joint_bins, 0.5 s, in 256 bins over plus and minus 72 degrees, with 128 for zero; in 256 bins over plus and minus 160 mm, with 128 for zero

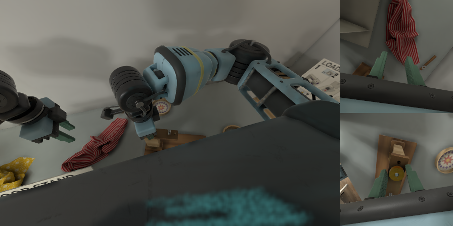R joints 105 12 -86 117 -93 96 10, 331 7 202, 0 -2 -100, 100 8 0, 38. L joints 136 59 -118 126 97 -78 -17, 391 267 217, 0 0 -100, 99 16 0, 38. Torso joints 456. Base. Head -16 57. Camera 151 -19 578, 52 -15 -84, -28 -96 0

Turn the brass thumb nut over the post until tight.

129 128 127 128 128 127 27 88 128 128 128 128 128 128 128 89 128 128 128 128 128 128
